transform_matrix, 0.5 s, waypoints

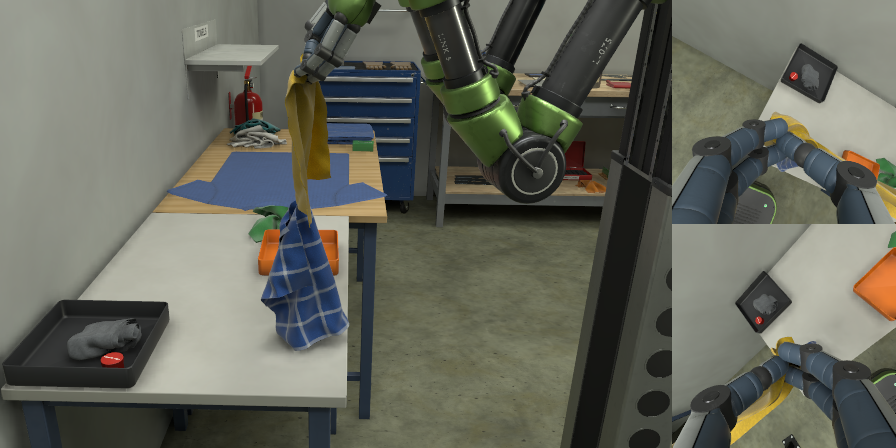R 553 -10 564, 54 0 -84, -54 -76 -35, 0, tips 0 -5 145, 12 4 146, -12 5 147. L 554 210 563, 54 0 -84, 33 -92 21, 0, tips 0 2 143, 12 -6 146, -12 -3 146. Base. Camera 506 1129 686, 0 -93 -37, -100 -1 1
right matrix: 0.641 -0.542 0.544 0.553 -0.645 -0.764 0.000 -0.010 0.416 -0.351 -0.839 0.564; gripper: 0.000; thumb: 0.000 -0.005 0.145; index: 0.012 0.004 0.146; middle: -0.012 0.005 0.147
left matrix: 0.772 0.330 0.543 0.554 0.392 -0.920 0.002 0.210 0.501 0.212 -0.839 0.563; gripper: 0.000; thumb: 0.000 0.002 0.143; index: 0.012 -0.006 0.146; middle: -0.012 -0.003 0.146
base: 0.000 0.000 0.000

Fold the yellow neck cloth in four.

right matrix: 0.641 -0.550 0.535 0.553 -0.652 -0.759 0.000 -0.011 0.406 -0.349 -0.845 0.565; thumb: 0.000 0.014 0.134; index: 0.012 -0.012 0.138; middle: -0.012 -0.012 0.138
left matrix: 0.776 0.323 0.542 0.553 0.383 -0.924 0.002 0.210 0.501 0.206 -0.840 0.565; thumb: 0.000 -0.014 0.134; index: 0.012 0.009 0.139; middle: -0.012 0.013 0.138
base: 0.001 0.000 0.000
